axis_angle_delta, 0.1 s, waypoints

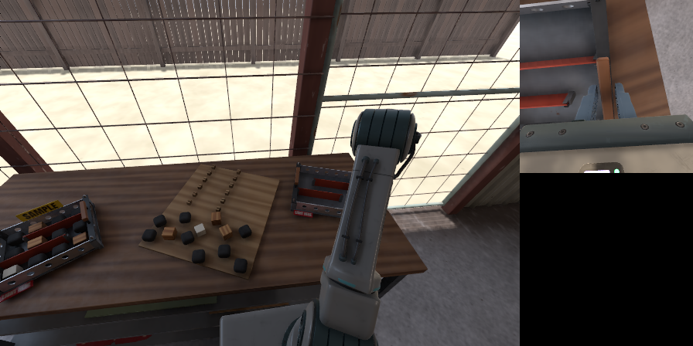R 541 -353 953, 0 0 -100, -34 -94 0, 24. Base. Camera 6 139 1565, 73 -10 -68, -13 -99 0

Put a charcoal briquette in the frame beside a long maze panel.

position: 0.0 0.0 0.8; rotation: -0.86 0.36 -0.37 0.1
base: 0.0 0.0 0.0
